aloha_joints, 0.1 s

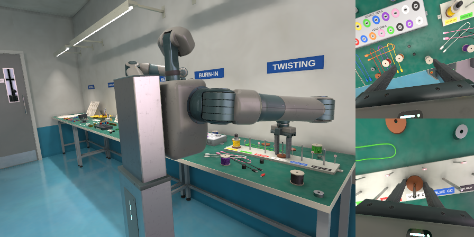R joints 83 22 -93 77 -95 83 -114, 697 -113 29, 0 0 -100, -18 -98 0, 60. L joints -9 118 16 121 117 -81 35, 430 448 283, 0 0 -100, 0 -100 0, 128. Torso joints 665. Base. Camera -416 -718 456, 55 82 -16, 82 -56 -6
[-0.156, 2.062, 0.278, 2.105, 2.040, -1.407, 0.605, 1.00, 1.451, 0.387, -1.615, 1.345, -1.664, 1.457, -1.998, 0.47, 0.665, 0.000, 0.000, 0.000]

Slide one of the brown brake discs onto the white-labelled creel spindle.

[-0.157, 2.063, 0.278, 2.105, 2.040, -1.407, 0.605, 1.00, 1.451, 0.386, -1.615, 1.343, -1.663, 1.458, -1.999, 0.55, 0.665, 0.000, 0.000, 0.000]
